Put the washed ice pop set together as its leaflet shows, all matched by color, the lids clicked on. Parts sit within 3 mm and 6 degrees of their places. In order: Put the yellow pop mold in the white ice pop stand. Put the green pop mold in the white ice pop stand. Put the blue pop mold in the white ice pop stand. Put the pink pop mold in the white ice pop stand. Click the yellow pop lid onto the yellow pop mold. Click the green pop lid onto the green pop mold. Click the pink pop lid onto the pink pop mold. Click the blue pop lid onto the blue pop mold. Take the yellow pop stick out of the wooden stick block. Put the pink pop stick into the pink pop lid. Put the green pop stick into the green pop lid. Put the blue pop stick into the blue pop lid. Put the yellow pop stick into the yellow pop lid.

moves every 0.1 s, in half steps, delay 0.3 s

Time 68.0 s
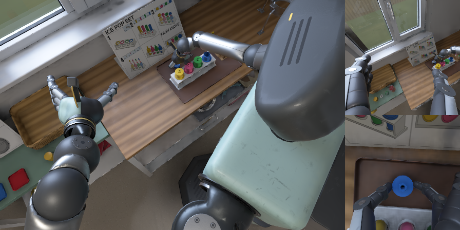C568 R490771444478594525573499568042t500470645i523603629m500530647r477602629e574688387 L436623322473545585595528515126t500576645i523426647m500426647r477426647e432619198

R525400495500480500500t500535484i500494505m500452473r500494505e501510486
R549410491500478500500t500534485i500494505r500494505e513506490
R577436485500476500500i500493505r500493505e539500496
R597462479498476499500t500533486i500493505e562496497
R608480475498476499500e588486500
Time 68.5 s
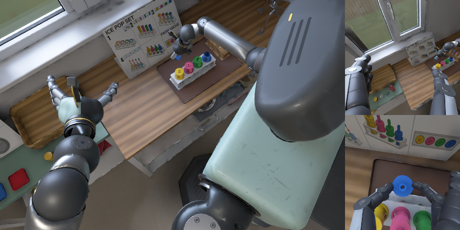C568 R495748443474594523563499577037t500472644i523595636m500527646r477595635e578690383 L436623322473545585595528515126t500576645i523426647m500426647r477426647e432619198

R608490475497478500500i500495503r500495503e613464510
R610494473497478500500i500497502r500495503e630442518
R608494472498478499500e631426517
R593496475498480499500i500498501r500496502e611424513
R572500481497482500500i500499500e578442502
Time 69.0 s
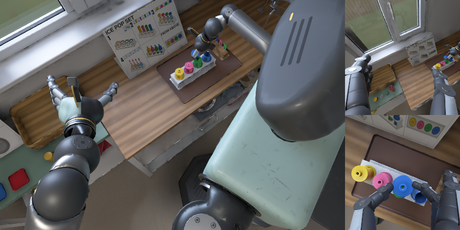C568 R523742437470594517546499589037t500472644i523587641m500527646r477587641e605683384 L436623322473545585595528515126t500576645i523426647m500426647r477426647e432619198

R544512487497484500500e541472494
R518520494500488500500i500498501r500497501
R505514497500494500500i500496502r500497501
R503504497
Rr500497501
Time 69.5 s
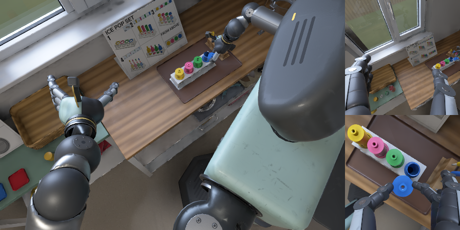C568 R539744433468594511531499595037t500472644i523585642m500527646r477582643e623672384 L436623322473545585595528515126t500576645i523426647m500426647r477426647e432619198

hold
Ri500498501
hold
R495500506
R489502520
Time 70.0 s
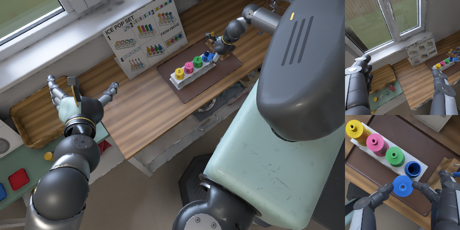C568 R539745433468594511530499595037t500472644i523581644m500527646r477578645e623672384 L436623322473545585595528515126t500576645i523426647m500426647r477426647e432619198

R481502533
R476504542
R478510539
R485518524
R494522511
